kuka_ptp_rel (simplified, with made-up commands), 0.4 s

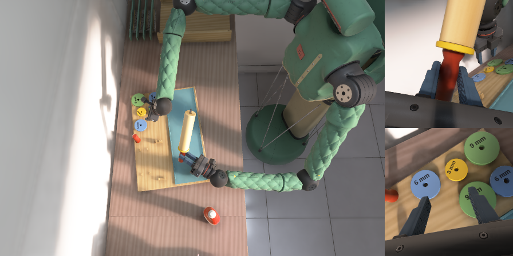R joints 98 26 -117 87 -115 76 104, 941 -147 107, 40 -36 -84, -58 -81 7, 60. L joints 21 28 -16 102 -69 33 -105, 853 166 199, 57 -80 20, -56 -56 -61, 27. Torso joints 922. Base. Camera 875 544 1607, -8 -33 -94, -93 37 -5

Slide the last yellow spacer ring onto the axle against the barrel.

R: PTP_REL {A1 -1.23, A2 0.36, A3 -3.65, A4 0.19, A5 -9.54, A6 -0.78, A7 9.78}
L: PTP_REL {A1 -0.07, A2 -0.06, A3 0.04, A4 -0.05, A5 0.05, A6 0.06, A7 -0.14}
L: GRIP(0.0)
SET_torso({t1 1.1})
